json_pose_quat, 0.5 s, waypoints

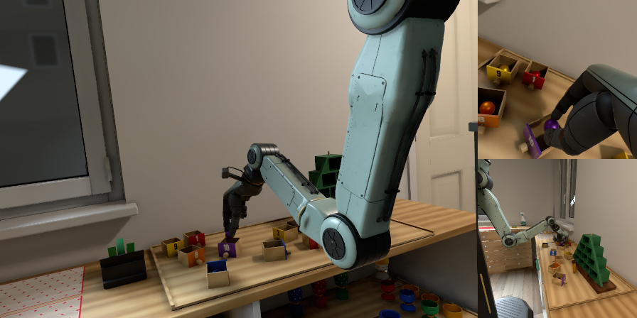R 444 -438 83, 22 12 -97, 46 -89 0, 7, tips 20 37 149, 22 73 150, 8 53 83, -13 50 74. Base. Camera 256 514 391, 15 -98 -10, -99 -14 -10
{"arm": {"position": [0.444, -0.438, 0.083], "rotation": [0.030, -0.963, -0.237, -0.124], "gripper": 0.007, "thumb": [0.020, 0.037, 0.149], "index": [0.022, 0.073, 0.150], "middle": [0.008, 0.053, 0.083], "ring": [-0.013, 0.050, 0.074]}, "base": [0.000, 0.000, 0.000]}

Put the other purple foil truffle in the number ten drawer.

{"arm": {"position": [0.445, -0.439, 0.074], "rotation": [0.029, -0.963, -0.236, -0.127], "gripper": 0.000, "thumb": [0.019, 0.039, 0.147], "index": [0.021, 0.071, 0.149]}}
